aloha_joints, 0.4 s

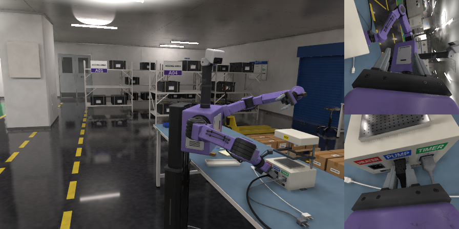R joints 85 32 66 120 2 57 68, 466 41 51, 59 50 -64, 64 -77 0, 25. L joints 112 52 85 71 128 130 -62, 476 209 451, -46 -84 -28, -53 0 85, 58. Torso joints 728. Base. Camera 433 -1429 643, -38 91 -18, 92 39 2
[1.957, 0.916, 1.475, 1.233, 2.239, 2.269, -1.082, 0.62, 1.491, 0.553, 1.150, 2.101, 0.043, 0.990, 1.188, 0.27, 0.728, 0.000, 0.000, 0.000]

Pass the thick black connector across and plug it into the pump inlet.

[1.956, 0.915, 1.475, 1.230, 2.237, 2.273, -1.086, 0.62, 1.484, 0.559, 1.152, 2.108, 0.022, 0.999, 1.200, 0.53, 0.728, 0.000, 0.000, -0.001]
